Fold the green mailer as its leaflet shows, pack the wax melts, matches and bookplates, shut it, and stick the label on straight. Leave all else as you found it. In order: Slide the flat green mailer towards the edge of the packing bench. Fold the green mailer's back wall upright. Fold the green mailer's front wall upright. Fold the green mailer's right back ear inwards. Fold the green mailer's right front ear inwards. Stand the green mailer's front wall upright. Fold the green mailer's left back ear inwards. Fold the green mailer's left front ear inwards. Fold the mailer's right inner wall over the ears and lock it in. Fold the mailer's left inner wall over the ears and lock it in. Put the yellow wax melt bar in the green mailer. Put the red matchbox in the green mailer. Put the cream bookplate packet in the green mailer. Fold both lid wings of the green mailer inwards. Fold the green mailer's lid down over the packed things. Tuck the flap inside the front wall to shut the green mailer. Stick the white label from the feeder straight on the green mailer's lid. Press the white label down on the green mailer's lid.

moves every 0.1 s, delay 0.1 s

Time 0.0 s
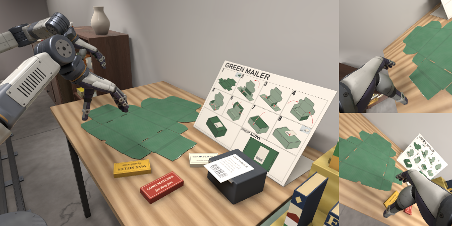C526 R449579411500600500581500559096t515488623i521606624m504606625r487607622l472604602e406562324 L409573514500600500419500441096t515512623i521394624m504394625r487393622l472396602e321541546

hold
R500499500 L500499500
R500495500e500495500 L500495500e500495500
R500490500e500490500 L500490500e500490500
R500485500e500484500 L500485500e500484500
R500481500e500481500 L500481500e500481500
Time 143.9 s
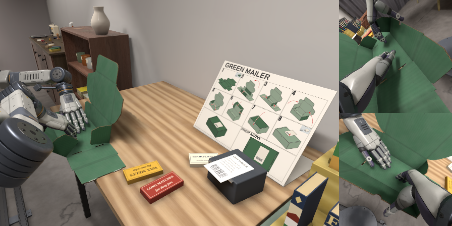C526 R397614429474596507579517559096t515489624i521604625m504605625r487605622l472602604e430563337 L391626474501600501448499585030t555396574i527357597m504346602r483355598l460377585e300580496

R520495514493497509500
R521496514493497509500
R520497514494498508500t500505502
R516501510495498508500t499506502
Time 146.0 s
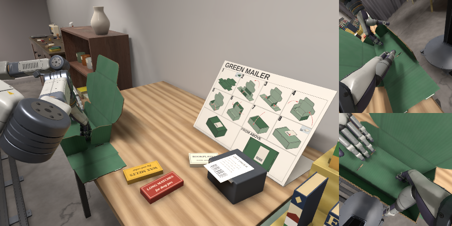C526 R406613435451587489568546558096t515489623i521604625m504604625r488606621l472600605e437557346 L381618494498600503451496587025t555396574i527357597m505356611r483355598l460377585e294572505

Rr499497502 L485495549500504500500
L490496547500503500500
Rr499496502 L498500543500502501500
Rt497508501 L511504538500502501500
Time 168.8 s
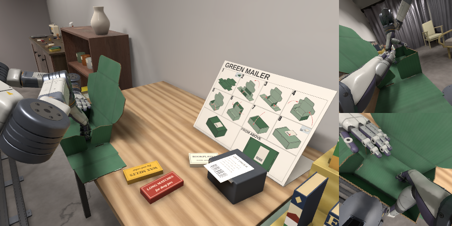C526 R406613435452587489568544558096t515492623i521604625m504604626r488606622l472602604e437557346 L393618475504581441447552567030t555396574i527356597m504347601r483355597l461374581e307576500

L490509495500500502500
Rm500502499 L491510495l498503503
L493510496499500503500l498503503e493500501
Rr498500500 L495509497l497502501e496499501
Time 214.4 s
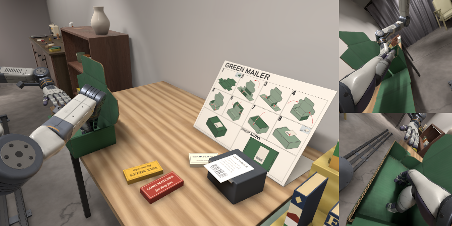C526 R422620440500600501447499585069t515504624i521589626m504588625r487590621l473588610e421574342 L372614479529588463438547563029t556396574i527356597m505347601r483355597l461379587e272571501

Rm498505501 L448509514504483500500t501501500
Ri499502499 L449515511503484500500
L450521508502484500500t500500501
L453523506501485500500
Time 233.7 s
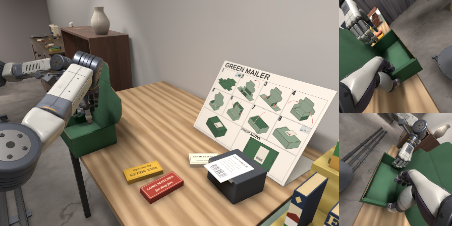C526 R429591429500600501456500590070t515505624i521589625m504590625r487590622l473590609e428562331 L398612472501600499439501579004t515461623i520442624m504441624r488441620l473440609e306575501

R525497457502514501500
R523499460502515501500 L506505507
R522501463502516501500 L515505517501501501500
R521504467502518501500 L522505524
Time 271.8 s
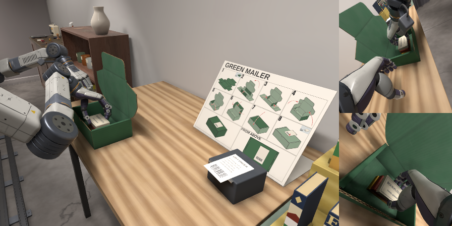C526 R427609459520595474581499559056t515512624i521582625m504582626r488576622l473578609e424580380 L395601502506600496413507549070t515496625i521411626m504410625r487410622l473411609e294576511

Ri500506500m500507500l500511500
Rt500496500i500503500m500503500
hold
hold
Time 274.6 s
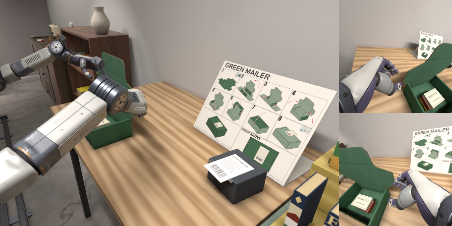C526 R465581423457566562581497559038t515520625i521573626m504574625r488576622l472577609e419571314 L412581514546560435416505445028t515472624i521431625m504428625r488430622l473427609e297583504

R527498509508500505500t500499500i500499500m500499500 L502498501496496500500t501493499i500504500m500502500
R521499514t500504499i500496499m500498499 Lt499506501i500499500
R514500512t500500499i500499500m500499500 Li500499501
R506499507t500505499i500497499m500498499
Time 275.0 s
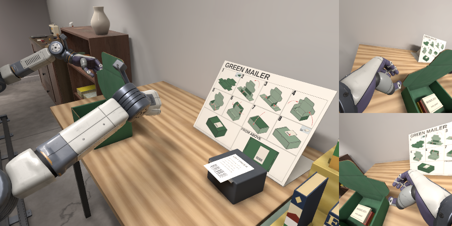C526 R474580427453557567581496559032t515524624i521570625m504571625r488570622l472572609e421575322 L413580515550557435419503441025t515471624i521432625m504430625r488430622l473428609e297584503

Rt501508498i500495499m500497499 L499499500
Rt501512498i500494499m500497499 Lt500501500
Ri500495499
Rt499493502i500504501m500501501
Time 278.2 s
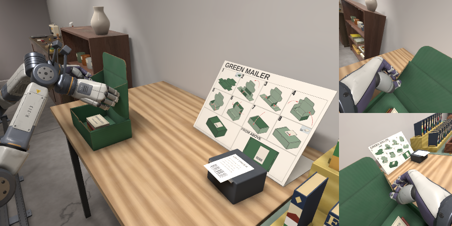C526 R447579444535558574590500457011t517535625i521566627m503557625r488555620l472553609e389603356 L420579484581558511513500401009t516467624i519441628m504445624r488446621l473448609e318599472

R495501503500497501500t498493499i501499498m500508500r500509501l500513500 L501502494499504501500t498507500i500494497m500490501r500492500l500487500e499499504
R502501496500492500500t498492499i501497497m501509500 L495502503499507500500t497508500i501492497l499486500e488498516
R508502489499490500500t497492499i501495496r500508500 L491502512499509500500t497509500i502493495r500491501l500492500e479495527
R512501485499490500500t499497500i500496497l500505500 L489501517500510500500t499501500i502493496m500497500l500494500
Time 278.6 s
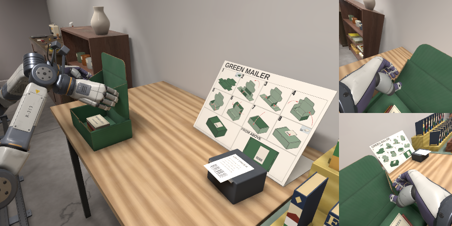C526 R447579444532558575592501461022t515529624i521568625m504564625r488563621l472565609e391602355 L419579483581558506509499400024t515473624i520433626m504436625r488439621l473436610e317598475

R510501482500489501500i500497499r500503500 L486500517500511501500t501498501i502495498m500498500r500496500l500496500
R507501478500487500500t501501501 L481501515500513501500i501500501r500498500
R503500473500485500500t501500500m500502500r500502500l500502500 L476500511500515500500t501496500i500498502r500497500l500497500
R499500469500482500500i500501501r500502500 L471500509500518500500t501491498i499503501m500501499e447484532
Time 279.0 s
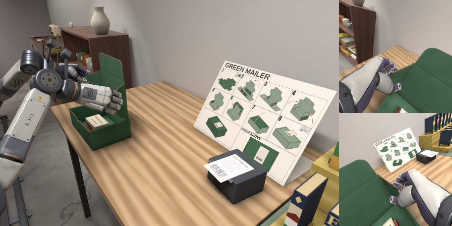C526 R450579436519558579597501476023t515527624i521565624m504566625r488566621l472568609e396598340 L413580489581559493492499400027t515473625i522428624m504434625r488434621l473432610e306595485

R497499473500485500500t500499500i500502501 L474500506500515500500t500501500i499504501m500499500e454483527
R498499486500492500500 L485500503500508500500
R499500497
hold
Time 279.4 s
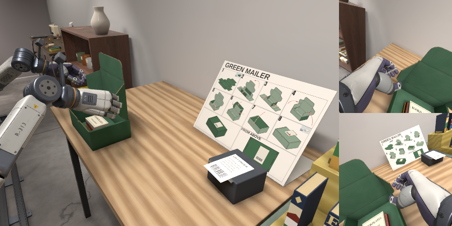C526 R449579428506558581600501492026t515526624i521567625m504567625r488568621l472570609e398589320 L404579490579558480476499403024t515472624i521432625m504433625r488432622l473431610e289590495

L501500500500500500500
hold
hold
hold
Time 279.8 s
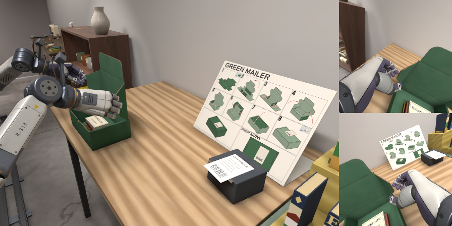C526 R449579428506558581600501492026t515526624i521567625m504567625r488568621l472570609e398589320 L404579490579558480476499403025t515473625i521433625m504433625r488432622l473431610e289590495

hold
hold
L500499500
hold
hold
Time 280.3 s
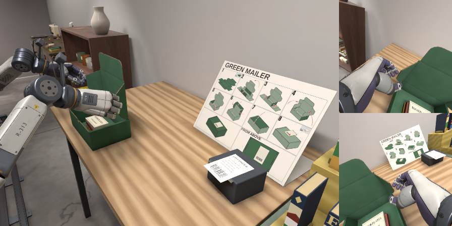C526 R449579428506558581600501492026t515526624i521567625m504567625r488568621l472570609e398590320 L405579490579558480476499403025t515473625i521433625m504433625r488432622l473431610e289590495

R511501497498492500500t500497500i500504500m500504500r500504500l500504500 L500501511500508502500t500505500i500496500m500496500r500496500l500495500
R522502493496484500500t500494500i500507500m500507500r500506500l500507500 L499502522501515504500t500506500i500495500m500494500r500495500l500494500
R529502490495480500500t500493500i500507500r500507500l500507500e540448464 L498502530502519505500t500508500i500493500m500492500r500493500l500492500
R528502492495480500500i499505500m500505500l500505500 L500502528502520505500t500504500i500496500m500496500r500496500l499496500
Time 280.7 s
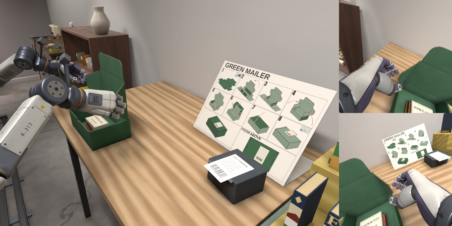C526 R452580427498560580600501503032t515524624i522570625m504571625r488571621l472573609e404583315 L404580494575560472466499406032t515477625i521430625m504430625r488429622l473427610e286585500

R526500498496480500500t500494500i499505500m500505500r500505500l500505500 L507501524501520503500t500506500i500494500m500494500r500494500l499494500
R524500507498480500500t500495500i500505500m500505500r500505500l500505500 L516500520500520502500
R524501515499480500500t500494500i500506500m500505500r500505500l500505500 L523501516500520501500t500507500i500494500m500494500r500494500l500494500
R522501520500480500500t500495500i500505500m500505500r500505500l500504500 L527500514500520500500t500504500
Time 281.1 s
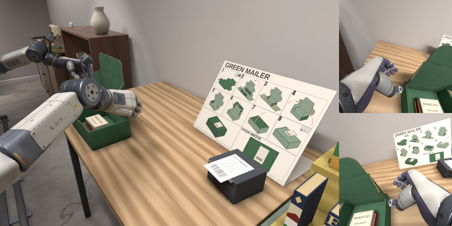C526 R462580426476564573595501530046t515516624i521577625m504578625r488578621l472580609e419564307 L406581502561565454442498419046t515483625i521423625m504423625r488422622l472420610e282572513

R515500523500481500500t500496500l500503500 L526501505500518499500t500504500i500496500m500496500r500496500l500497500
R505500523500483500500t500497500i500502500m500503500r500503500l500503500 L522499496500515499500t500503500i500497500m500497500r500497500l500498500
R495499523501485500500 L518500486500513500500
R489499521501488500500 L515499482500511500500
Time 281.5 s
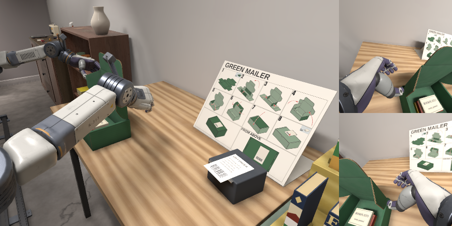C526 R468580434458565564584501554056t515511624i521582625m504582625r488583621l472585609e428563318 L416581505548564441423498436055t515488625i521418625m504418625r488417622l472415610e292566518

R486500519500491500500 L513500480500507500500
R485501517500495500500t500501500m500499500r500499500l500499500 L512500481500504500500t501499500i500501500r500501500l500501500
R484500516 L511500481500501500500m500501500e512502498
R484500515500501500500t501501500m500500501r500497500l500496500 L510500482500499500500i500501500m501500500r500504500l500504500
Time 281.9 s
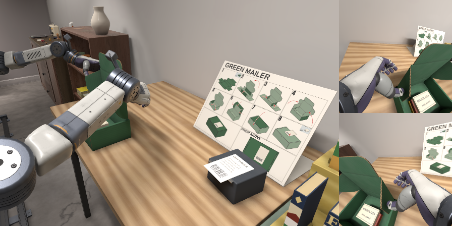C526 R463580442450564558576501565057t514511624i521582625m504583625r488584621l472586609e431566326 L421581497541564435416498445057t514489625i521417625m504417625r488417622l472415610e300567517

R487500514500503500500t501507500i500496500m500499500l500497500 L509500484500496500500t501493500i500503500m500502500r500503500
R489500514500505500500t502514499i500493500m500497500r500495500l500495500 L509500486500495500500t501487499i500506500m500504500r500505500l500505500
R491500513500504500500t502521497i500489499m500495499r500496500 L509500488500496500500t502480497i500510499m500506499
R492499512500503500500t502518497i500490499m500494499r500494500l500495500 L509501489500497500500t502482497i500510499m500507499r500505500l500505500
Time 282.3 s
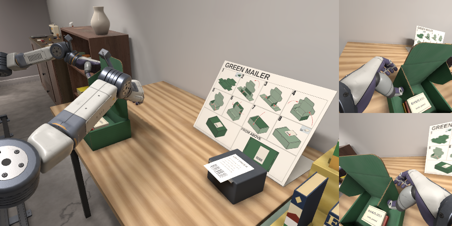C526 R457580448452564559578501562049t514516624i521579625m504582625r488580621l473582609e431568329 L425580491543564437419498442050t514484625i521420625m504419625r488420622l472419610e304569516

R495500510500502500500i500492499m500494499r500494500l500495500 L509501492t502483496i500511498m500508499r500507500l500506500
R495500509t502505500 L508500493t502486496i500510498m500508499r500507500l500506500
R495500509t502508499i500491500m500494500r500494500l500494500 L506500494t502489497
R495500508t502510498i500492499m500495500l500495500 L505500493t502489497i500509498m500506499r500505500l500506500
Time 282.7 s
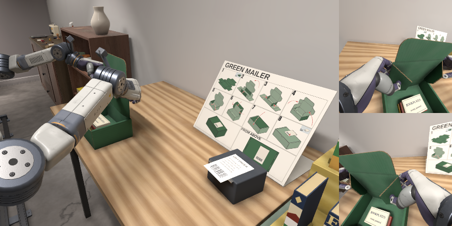C526 R455580452454564561580501560029t515529623i521572624m504575624r488573621l473576609e430570331 L429581488545565438420498440023t515467621i521431624m504428624r488428622l472426610e307571514

R496501506t501513497i500491499m500494500r500495500l500495500 L505500495i500508499m500505499r500505500
R497501505t501515495i500491498m500495499r500495500l500495500 L504499496t502494499i500507499m500505499r500505500l500506500
Rt501515495i500491498m500495499r500497499 L503499497i500505500m500504500r500504500
R497500503t501515495i500490498m500495499r500497499l500496500 Lt503495499i500505499m500504500r500504500l500504500
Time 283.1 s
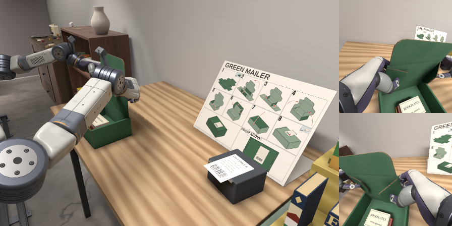C526 R454580454454564561580501560019t515533623i520567624m504568624r488568622l472570609e431571333 L430581486545565438420498440007t514459619i521439623m504435623r488434622l472432610e309571513

R496500501501500498500 L500500497501501498500t503494499i500506499
R495500500503499496500t500511496m500497500l500498500 L498501496503501495500t503493498i500506499m500503500r500503500l500503499
R493501497505499494500t499510497i501493499m500497500l500497500 L495502494505500493500t502492498i500507499m500503500r500503500l500503500
R492502495507499492500 L493502493506500491500i500508498r500503500l500503500
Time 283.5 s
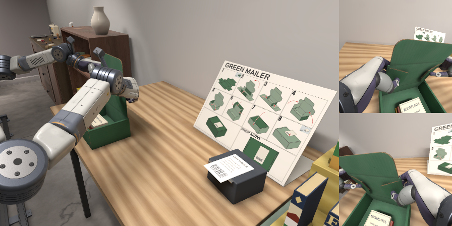C526 R453581454455565562580498560006t516541620i520560623m504564623r488565621l473566609e430572333 L430581486547564439420502440004t515458620i521440624m504438623r488438622l473436609e308572513

R490502494508500490500i500494499m500498500l500497500 L492503492507500490500t502491497i499509497m500504499r500503500
R490502495508500490500t500510496i500493499m500497500l500497500 L492503492507500490500i499510497l500503500
R490503495507500490500 L492503492507500491500t502490497m500504499r500504499
R490503495507499490500i500492498l500498500 L492504493507501491500
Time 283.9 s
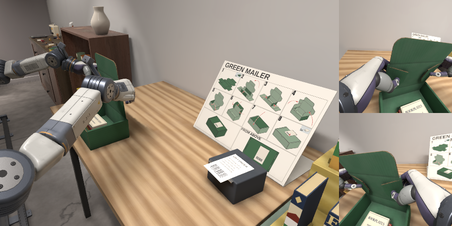C526 R451581452463563568579483559004t516541621i520559623m504561623r488565621l472562609e425574327 L428581483555563445421517441003t514458621i520440624m504440624r488440622l473439609e302577510

R490504495507499490500t499511496i500491498m500498500 L492504492508501490500i500510497
R490504495507499491500l500499500 L493504492507500491500t503489496i500511496m501504498l500501500
R493503497505500494500t499512496l500499500 L496504494504500494500m501505498
Ri500490497m500497499l500498500
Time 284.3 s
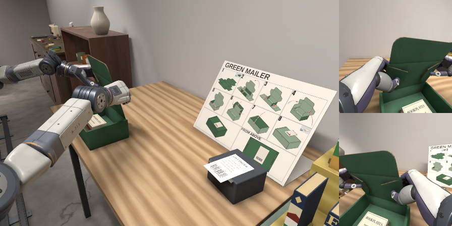C526 R448582450471561574576467556003t516541621i521559624m504559624r488565621l473560609e420576322 L425582481563561452425533443003t515458621i521440625m504440624r487441622l473441610e296581506

Rt499513495
Ri500489496m500496499l500498500
L501502498
R497503501 L500503498501500500500
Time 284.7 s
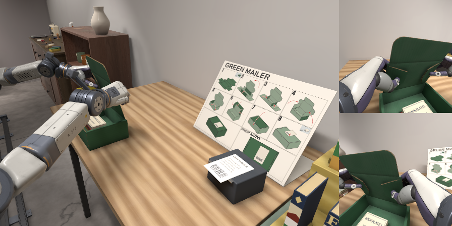C526 R447582449473560576575464555002t516542622i521559625m504559624r488565621l473558609e419576321 L424582481565560452425536444003t515458621i521440624m505441624r487442622l473441610e295582505

R496504500501500498500 L498504496501501499500
R494504499502500497500 L497505495502501498500t501490496r500503499
R493505498502500497500 L496505495502501497500
R493506498502500497500 L497506495502501497500
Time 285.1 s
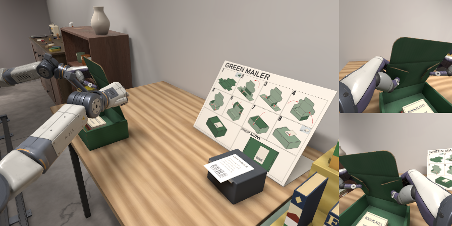C526 R446582449475559577574461554002t515542622i521559624m504558624r488565621l473558609e418577320 L423582480566559453426539445003t515458621i521440624m505441624r487442622l473441610e294583504

R494506498502501497500t498513495 L497506495502501498500
R494505499 L497506496502501498500
R495505500501500499500 L498506496
R497505501 L500505497500501499500
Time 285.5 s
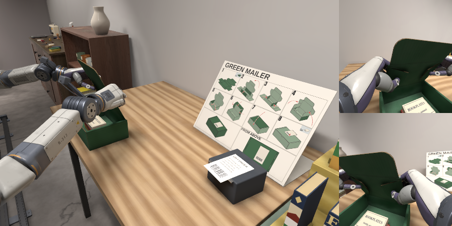C526 R445583447478558579574457552002t515541622i521559624m504559624r488565621l473558609e414579319 L421583479568558454427543447003t514459621i521441624m505441624r487441622l473441610e292584503

L501505498500501500500t502490497i500510497m500505498l500502499
R499504502499500500500m501495498
hold
hold
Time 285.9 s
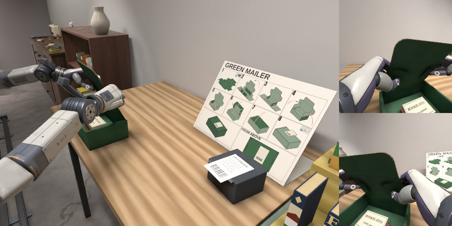C526 R444583447479557579573456552002t515541622i521558624m504559624r488565621l473558609e413580318 L421583479568557454427544448003t515459622i521441624m504441624r487442622l472442609e291584503

hold
Re494508504
Re486516509
Re479522513
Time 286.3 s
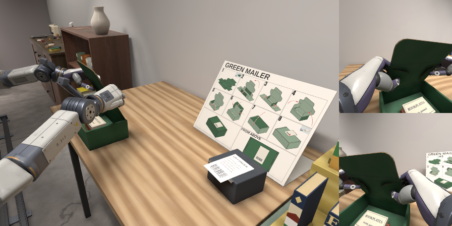C526 R444583447479557579573456552002t515541622i521558624m504559624r488565621l473558609e412581319 L421583479568557454427544448003t515459622i521441624m504441624r487442622l472442609e291584503

R499503502e476524516
Re475525518 Lt502489496m500506498r501504498l501500500
Re481518515
hold
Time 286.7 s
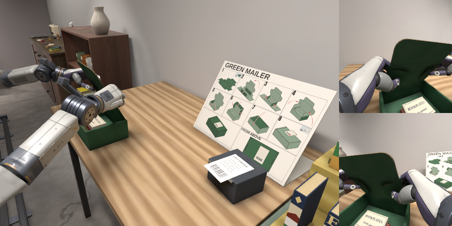C526 R444583447479557579574456551002t515541622i521558624m504559624r488565621l473558609e404589324 L421583479568557454427544448003t515459622i521441624m504441624r487442622l473442609e291584503

hold
hold
R499503502500499500500t498510496i500492498m500495497 L501503498
Rt498506498i500495499m500497498 L501502499
R499502501t499502499i500498499m500499499 L501501499m500506497r500503499l499500500
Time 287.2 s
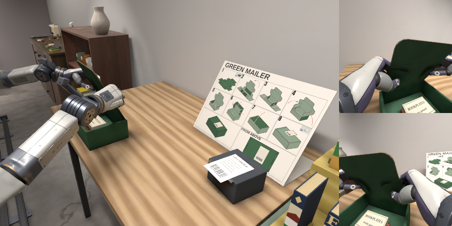C526 R444583447479557579573456552002t515541622i521558624m504559624r488565621l473558609e402591326 L421583479568558454427544448003t515459622i521441624m504441624r488442622l473442609e291584503

R499502500t500499500i500501500m500501501r500501500l500501500
R500502499t500497500i500503500m500503501r500503500l500504500
R501501496t500499500i500501500m500501500r500502500l500502500
R503501493t500498500i500502500m500502500r500503500l500503500
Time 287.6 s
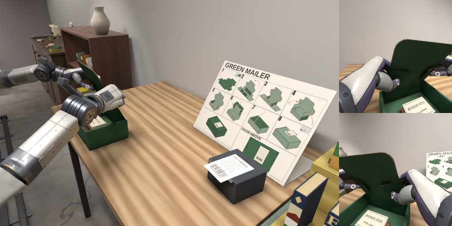C526 R444583447478557579573456552008t515538623i521561625m504561625r488567621l473560609e402591325 L421583479567558454427544448003t515459622i521441625m504441624r487442622l472441609e291584503

R505501491t500493501i500505500m500505500r500506500l500507500 L501501499
R507501490t499478501i500516500m500516500r500513501l500519500
R509501488t499485501i500509500m500509500r500504501l500508500
R510501488t499476499i500516500m500515500r500512501l500514500 Lt501489496i499511496l500501500
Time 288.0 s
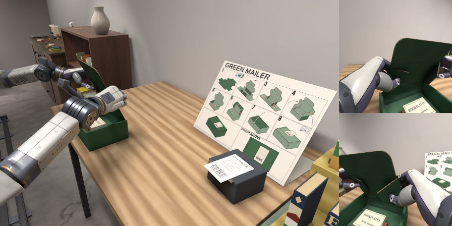C526 R446583443478557579573456552032t515525624i521572625m504572625r488576621l472572610e403588322 L421583478567557454427544448003t515459622i521441625m504442624r487442622l472442609e291584503

R511500487t500492500i500503500m500503500r500503500l500505499e506489487
R513500484t500493500i500506500m500507500r500507500l500511499e507486484
R516499480r500501500e508481481
R518498477498500499500l500504500e509478480 Lt500489496m500507496l500501500
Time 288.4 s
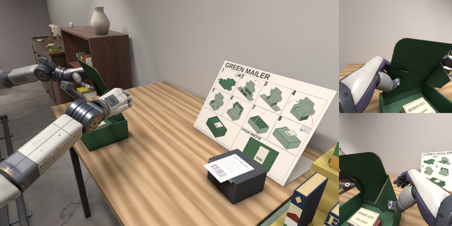C526 R451584437478557579573456552053t515512624i521580625m504580625r488582622l472582609e406583316 L421583478567557454427544448003t515459622i521441625m504442624r487442622l472442609e291584503

R519494477496500499500t500501500i500501500m500501500r500499500
R517488481492501498500m500499500
R514482487488502497500t500502500i500499500m499500500r500498500l500498500
R512475493484503495500t501506500i500497500m500499500
